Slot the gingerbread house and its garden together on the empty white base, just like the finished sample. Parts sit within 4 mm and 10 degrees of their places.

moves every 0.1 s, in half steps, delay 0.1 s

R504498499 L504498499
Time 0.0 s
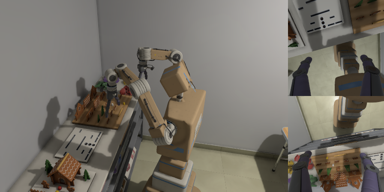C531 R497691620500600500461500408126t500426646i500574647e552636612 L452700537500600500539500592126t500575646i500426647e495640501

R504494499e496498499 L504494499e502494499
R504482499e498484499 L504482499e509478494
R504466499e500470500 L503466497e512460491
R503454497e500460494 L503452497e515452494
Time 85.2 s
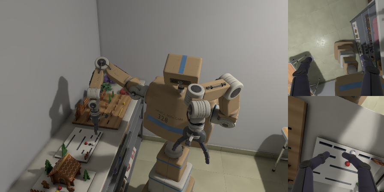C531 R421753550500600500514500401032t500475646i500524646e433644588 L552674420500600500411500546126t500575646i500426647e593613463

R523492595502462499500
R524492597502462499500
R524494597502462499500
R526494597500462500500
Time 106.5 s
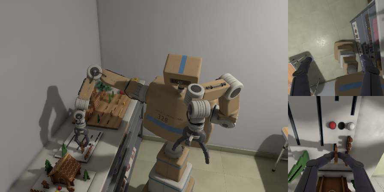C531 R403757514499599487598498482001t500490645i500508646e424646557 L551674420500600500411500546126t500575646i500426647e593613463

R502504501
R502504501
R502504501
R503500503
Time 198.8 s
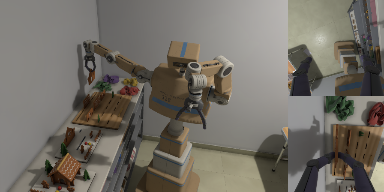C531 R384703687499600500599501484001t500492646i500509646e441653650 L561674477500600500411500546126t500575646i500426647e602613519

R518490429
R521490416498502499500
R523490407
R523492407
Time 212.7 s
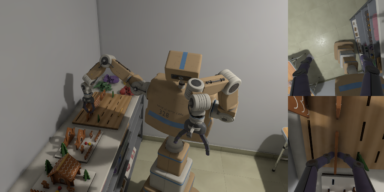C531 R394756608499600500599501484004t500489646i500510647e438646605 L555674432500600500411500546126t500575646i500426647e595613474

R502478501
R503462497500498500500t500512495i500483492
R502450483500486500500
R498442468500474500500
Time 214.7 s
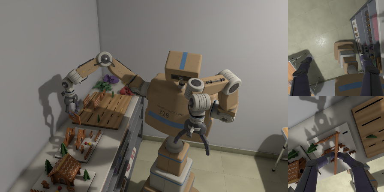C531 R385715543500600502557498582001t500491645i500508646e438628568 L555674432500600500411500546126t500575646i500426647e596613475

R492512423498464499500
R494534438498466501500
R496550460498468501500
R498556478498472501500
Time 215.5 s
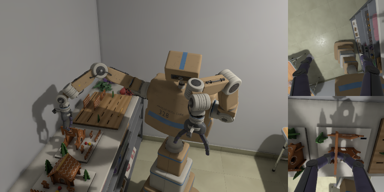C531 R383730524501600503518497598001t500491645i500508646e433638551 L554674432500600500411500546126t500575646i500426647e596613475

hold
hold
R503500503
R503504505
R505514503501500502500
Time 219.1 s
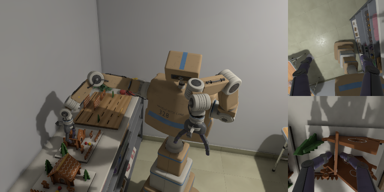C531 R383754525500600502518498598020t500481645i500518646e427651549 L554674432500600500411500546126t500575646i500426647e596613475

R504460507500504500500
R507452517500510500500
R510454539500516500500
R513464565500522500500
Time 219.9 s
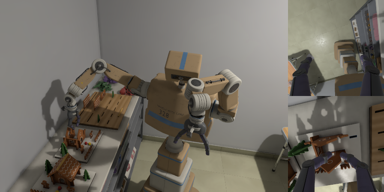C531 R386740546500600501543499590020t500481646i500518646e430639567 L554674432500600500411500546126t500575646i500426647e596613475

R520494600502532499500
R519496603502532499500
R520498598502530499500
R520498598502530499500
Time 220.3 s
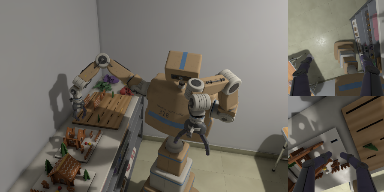C531 R389740568500600501563499577020t500481646i500518646e433637585 L555674432500600500411500546126t500575646i500426647e596613474

R519500594500530500500
R516504585500528500500
R513506565502520499500
R510510545502514499500
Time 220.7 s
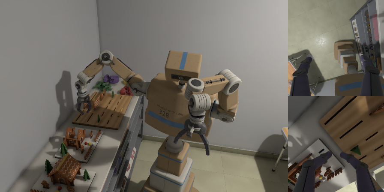C531 R392741587500600500578499562020t500481646i500518646e438637597 L555674432500600500411500546126t500575646i500426647e595613474

R507510525500510500500
hold
hold
hold
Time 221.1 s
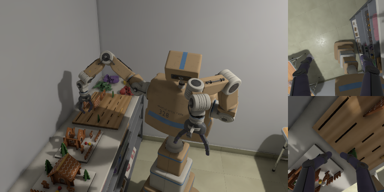C531 R393743592501600500582499557020t500481646i500518646e439638600 L554674432500600500411500546126t500575646i500426647e595613474

B499500500
B491497500
B478491500
B466487499
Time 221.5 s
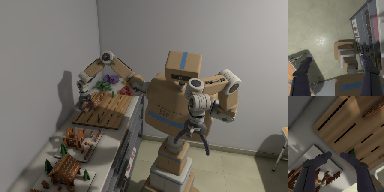C531 R393743594501600501582499557020t500481646i500518646e439638601 L555674434500600501411500546126t500575646i500426647e596613476

R503498512 B458484499
B456484499
B463486499
B475490499
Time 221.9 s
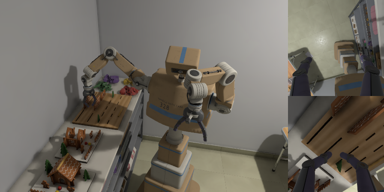C531 R396743615501600500582499557020t500481646i500518646e441638620 L557673456500600500411500546126t500575646i500426647e598613494

hold
hold
hold
hold
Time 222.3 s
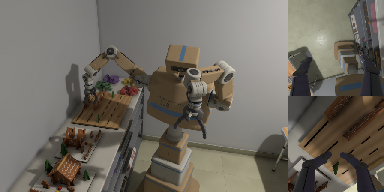C531 R396743618501600501582499557020t500481646i500518646e442638627 L557674458500600501411500546126t500575646i500426647e598613500

hold
hold
hold
hold
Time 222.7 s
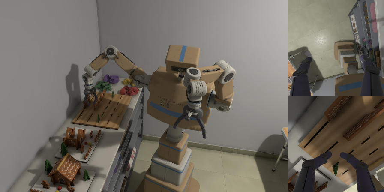C531 R396743619501600501582499557020t500481646i500518646e442638627 L557674459500600500411500546126t500575646i500426647e598613501

R506488513500506500500
R509482533500512500500
R513484557500518500500
R516486574500524500500
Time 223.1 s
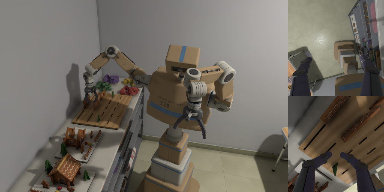C531 R397741624501600501585499552020t500481646i500518646e443637628 L557674458500600500411500546126t500575646i500426647e598613501

R518490590501528502500
R520494598501530502500
R520498600500530500500
R518500601500532500500
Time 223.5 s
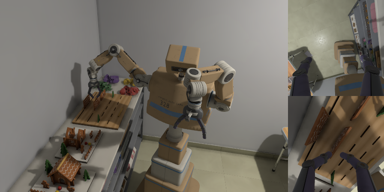C531 R400740644500600500595500532020t500481646i500518646e448637635 L557674458500600500411500546126t500575646i500426647e598613501

R518500601500532500500
R520502600502532501500
R520506600502532501500
R520510598502530499500
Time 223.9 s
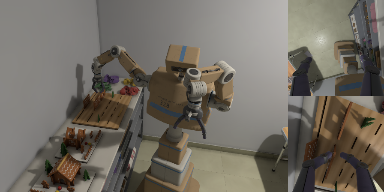C531 R404741666500600500600500508020t500481646i500518646e451642641 L557674458500600500411500546126t500575646i500426647e598613501

R517516587502528499500
R515522573502526501500 L502498501
R511524549501520502500
R507522525501512502500
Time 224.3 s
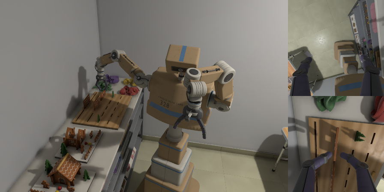C531 R407746684500600500599500487020t500481646i500518646e450652647 L557674459500600500411500546126t500575646i500426647e598613501

R504514509
hold
R504496501502500499500
hold
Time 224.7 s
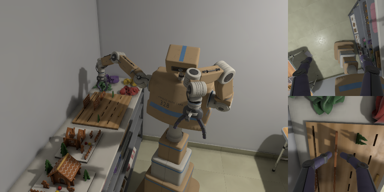C531 R407749686500600500599500484020t500481646i500518646e450656648 L557674458500600500411500546126t500575646i500426647e598613501

R502500499
R502514499501500502500
R502526499
R502530499501502502500
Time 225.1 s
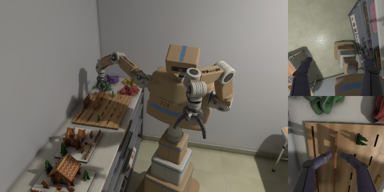C531 R407751686500600500599501484020t500481646i500518646e450656649 L557674458500600500411500546126t500575646i500426647e598613501

R502526501
R502514501
hold
R504496499
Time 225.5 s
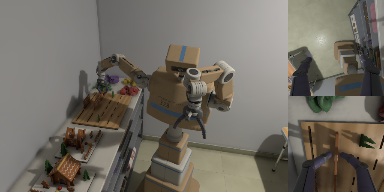C531 R406756686499600500598501483020t500481646i500518646e450660649 L557674458500600500411500546126t500575646i500426647e598613501

hold
Rt500506500i500496501
hold
Rt500506499i500496500
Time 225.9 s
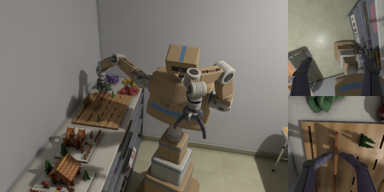C531 R407756686499600501598501483019t500482646i500518646e450660649 L557674458500600500411500546126t500575646i500426647e598613501

Rt500506500i500494500
Rt500506500i500494500
hold
Rt500501499i500498499
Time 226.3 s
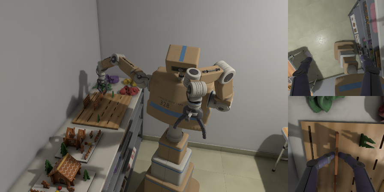C531 R407756686499600501598501483005t500491647i500512647e450660649 L557674458500600500411500546126t500575646i500426647e598613501

Rt500505497i500491496
Rt500510495i500484492
Rt500513493i500480490
R504494499t500513494i500482491
R504480499
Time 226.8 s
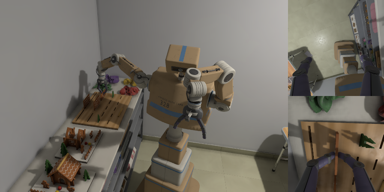C531 R407756686499600501598501483001t500492645i500510646e450660649 L557674458500600500411500546126t500575646i500426647e598613501

R502460501500496500500
R504436499500488500500i500482491
R502418491500480500500
R501406479500476500500
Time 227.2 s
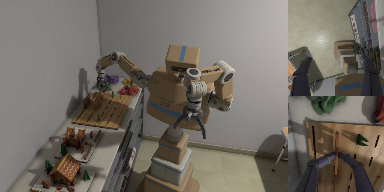C531 R407748686499600501599501487001t500492645i500510646e451654648 L557674458500600500411500546126t500575646i500426647e598613501

R499404465500472500500
R494412446500470500500
R491428428498472499500
R490446414498472499500
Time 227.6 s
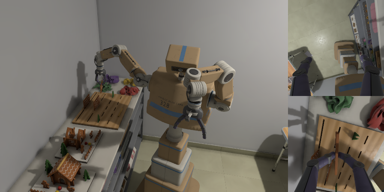C531 R405728678499600502600501508001t500492645i500510646e454638641 L557674458500600500411500546126t500575646i500426647e598613501

R489464404498470499500
R488482400498472499500e500472467
R485492398499472498500e496480470
R488498400499472498500e491484467
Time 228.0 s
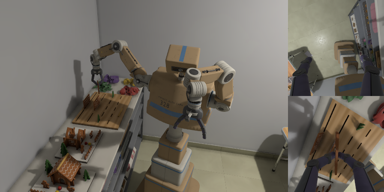C531 R402720657499600502596500529001t500492645i500510646e455628632 L557674458500600500411500546126t500575646i500426647e598613501

R487500396498472501500
R487500398498472501500
R487498396498470499500
R487498396498470499500
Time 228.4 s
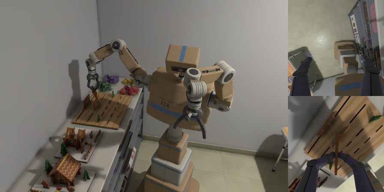C531 R399721634500600502587499549001t500492645i500510646e454624624 L557674458500600500411500546126t500575646i500426647e598613501

R487500398500472500500
R487500396500472500500
R487500396498472499500e471516470
R487500398498472499500e469522475
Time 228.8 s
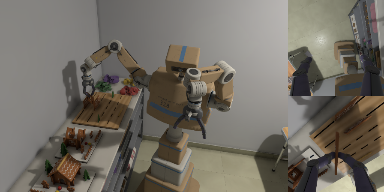C531 R396721611500600503574498567001t500492645i500510646e449623614 L557674458500600500411500546126t500575646i500426647e598613501

R487500398498472501500e470516456
R487500398500472500500e469516446
R487498396500470500500e470520440
R487500398498470501500
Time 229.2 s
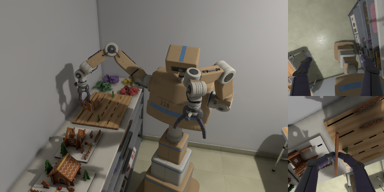C531 R392722588501600503557497582001t500492645i500510646e443626605 L557674458500600500411500546126t500575646i500426647e598613501

R487502398498470501500e477524428
R488504400500472500500e479528423
R488508400500472500500e483534420
R489514410498474501500e485538427
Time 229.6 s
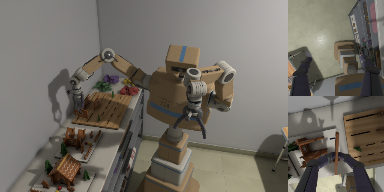C531 R389723567500600503540497592001t500492645i500510646e439631589 L557674458500600500411500546126t500575646i500426647e598613501

R490522424498478501500
R495524450498482501500
R499524473498488501500
R502512491
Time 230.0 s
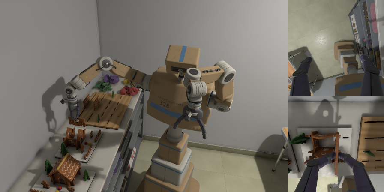C531 R387729548501600504521496598001t500492645i500510646e436639576 L557674458500600500411500546126t500575646i500426647e598613501

hold
hold
hold
R502498501498498501500
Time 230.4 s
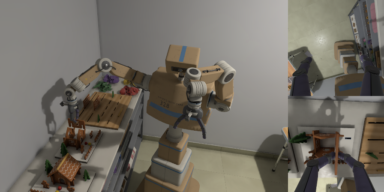C531 R387731546501600503519497598001t500492645i500510646e436640575 L557674458500600500411500546126t500575646i500426647e598613501

R502502499
R502512499
R502524501
R502532501
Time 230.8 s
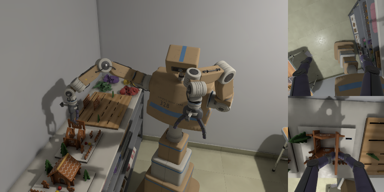C531 R386733546500600503518497598001t500492645i500510646e435641575 L557674458500600500411500546126t500575646i500426647e598613501

R502534501
R504530501
R504522501
R504516501
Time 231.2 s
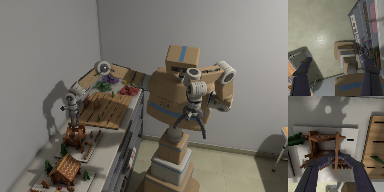C531 R386740546501600503518497598001t500492645i500510646e433645574 L557674458500600500411500546126t500575646i500426647e598613501

R505514503
R503516503
R502516501
R502520501
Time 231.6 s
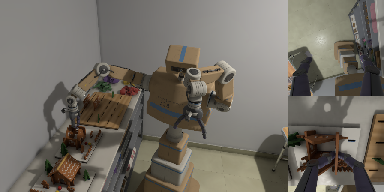C531 R386745546501600503518497598001t500492645i500510646e432648574 L557674458500600500411500546126t500575646i500426647e598613501

R504526501
R504526501
R502522501
R502514501
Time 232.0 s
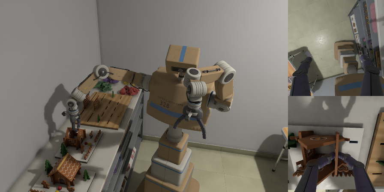C531 R386751546501600503518497598001t500492645i500510646e431651573 L557674458500600500411500546126t500575646i500426647e598613501

R504508501
R505502503
hold
hold
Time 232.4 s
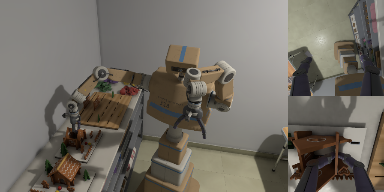C531 R386754546500600503518497598001t500492645i500510646e430653573 L557674458500600500411500546126t500575646i500426647e598613501

R502496501
R502496501502500499500t500509496i500486494
Rt500503499i500495498
Rt500499500i500501500
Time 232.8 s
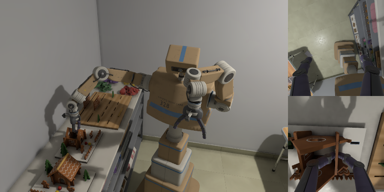C531 R386754546501600503518497598001t500492645i500510646e430653573 L557674458500600500411500546126t500575646i500426647e598613501

Rt500497500i500503500
Rt500495500i500505500
Rt500491500i500508500
Rt500492500i500506500
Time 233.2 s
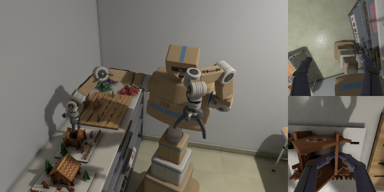C531 R386754546501600503518497598009t500488646i500514646e431653572 L557674458500600500411500546126t500575646i500426647e598613501

Ri500503500
hold
hold
R504492501
R502478501
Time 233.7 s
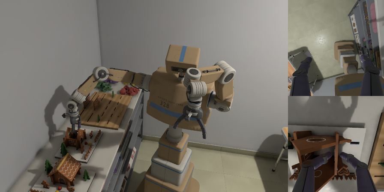C531 R386754546501600503518497598020t500481646i500518646e431653572 L557674458500600500411500546126t500575646i500426647e598613501

R503462503
R508452516500506500500
R516450535501514502500
R521460565501524502500
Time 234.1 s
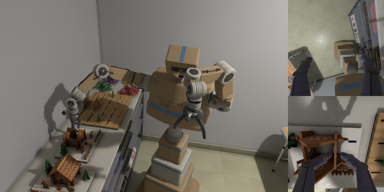C531 R386749547501600503519497598020t500481646i500518646e432648575 L557674458500600500411500546126t500575646i500426647e598613501

R527472588500528500500
R533484601500530500500e500480595
R534492605500532500500
R537496608500532500500
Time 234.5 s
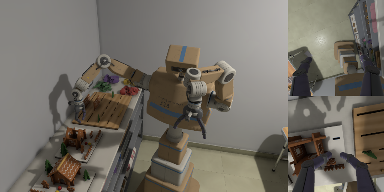C531 R392741565500600502539498592020t500481646i500518646e432640593 L557674458500600500411500546126t500575646i500426647e598613501

R536498606502532499500
R534500605502532499500
R535500609502532499500
R536500606502532499500
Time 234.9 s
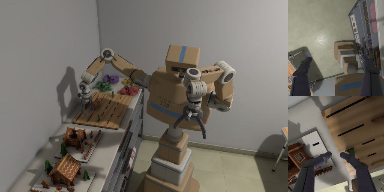C531 R399742588500600501560499580020t500481646i500518646e436639616 L557674458500600501411500546126t500575646i500426647e598613501

R536500604502532499500
R535500607502532499500
R535500607500532500500
R536500606500532500500
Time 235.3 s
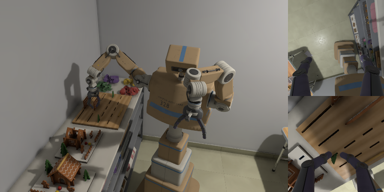C531 R405742612500600502578499563020t500481646i500518646e445636630 L557674458500600500411500546126t500575646i500426647e598613501

R536500606500532500500
R534498605500532500500
R535498607502532499500
R534500605502530499500
